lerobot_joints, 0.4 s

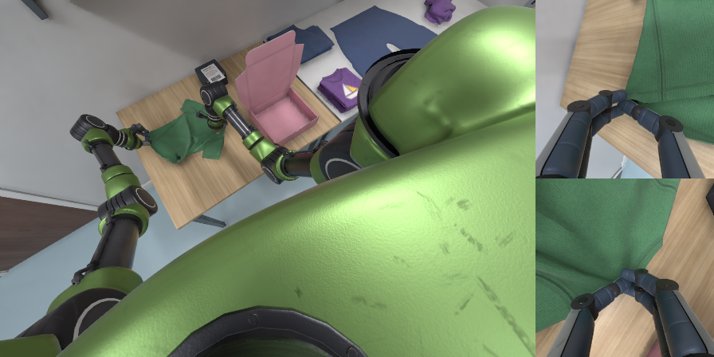R joints -9 21 86 20 -109 56, 626 -131 818, 39 -16 -91, 63 -67 39, 0, tips 0 0 143, 12 3 145, -12 2 145. L joints 5 40 53 22 -99 -6, 769 183 837, 58 -34 -74, -81 -20 -55, 0, tips 0 1 140, 12 -5 144, -12 -6 144. Torso joints 583. Base. Camera 78 -29 1560, 26 -18 -95, -56 -83 0
{"right_j1.pos": -8.8, "right_j2.pos": 20.7, "right_j3.pos": 86.0, "right_j4.pos": 19.9, "right_j5.pos": -109.0, "right_j6.pos": 56.4, "right_grip.pos": 0, "right_thumb_x.pos": 0.0, "right_thumb_y.pos": 0.0, "right_thumb_z.pos": 142.6, "right_index_x.pos": 11.5, "right_index_y.pos": 2.9, "right_index_z.pos": 144.8, "right_middle_x.pos": -11.5, "right_middle_y.pos": 1.9, "right_middle_z.pos": 145.2, "left_j1.pos": 4.8, "left_j2.pos": 40.3, "left_j3.pos": 52.6, "left_j4.pos": 22.5, "left_j5.pos": -98.8, "left_j6.pos": -5.7, "left_grip.pos": 0, "left_thumb_x.pos": 0.0, "left_thumb_y.pos": 1.3, "left_thumb_z.pos": 140.0, "left_index_x.pos": 11.5, "left_index_y.pos": -5.4, "left_index_z.pos": 144.2, "left_middle_x.pos": -11.5, "left_middle_y.pos": -5.8, "left_middle_z.pos": 144.1, "t1.pos": 582.9, "forward.pos": 0.0, "left.pos": 0.0, "turn_left.pos": 0.0}

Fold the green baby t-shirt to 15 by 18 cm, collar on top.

{"right_j1.pos": -8.8, "right_j2.pos": 20.7, "right_j3.pos": 86.0, "right_j4.pos": 19.9, "right_j5.pos": -109.0, "right_j6.pos": 56.4, "right_grip.pos": 0, "right_thumb_x.pos": 0.0, "right_thumb_y.pos": 18.0, "right_thumb_z.pos": 131.2, "right_index_x.pos": 11.5, "right_index_y.pos": -11.7, "right_index_z.pos": 137.0, "right_middle_x.pos": -11.5, "right_middle_y.pos": -14.1, "right_middle_z.pos": 136.5, "left_j1.pos": 4.8, "left_j2.pos": 40.3, "left_j3.pos": 52.6, "left_j4.pos": 22.4, "left_j5.pos": -98.8, "left_j6.pos": -5.7, "left_grip.pos": 27, "left_thumb_x.pos": 0.0, "left_thumb_y.pos": 25.7, "left_thumb_z.pos": 145.6, "left_index_x.pos": 11.5, "left_index_y.pos": -23.9, "left_index_z.pos": 146.5, "left_middle_x.pos": -11.5, "left_middle_y.pos": -24.3, "left_middle_z.pos": 146.4, "t1.pos": 582.9, "forward.pos": 0.0, "left.pos": 0.0, "turn_left.pos": 0.0}
